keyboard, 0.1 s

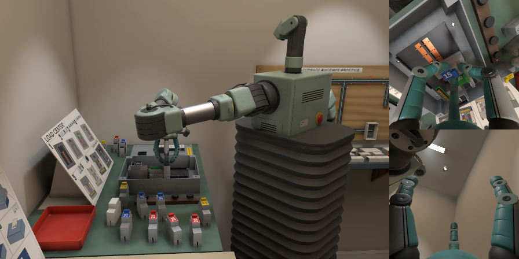R 405 259 1547, -11 -99 -11, -27 -8 96, 142, tips 0 -82 147, 71 41 147, -71 41 147. L -105 495 1231, 1 99 -16, 7 -16 -98, 22, tips 0 17 145, 17 -10 145, -17 -10 145. Base. Camera 604, 0 29 96, 100 -1 0

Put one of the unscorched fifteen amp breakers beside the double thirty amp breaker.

L> a1 s1 x15
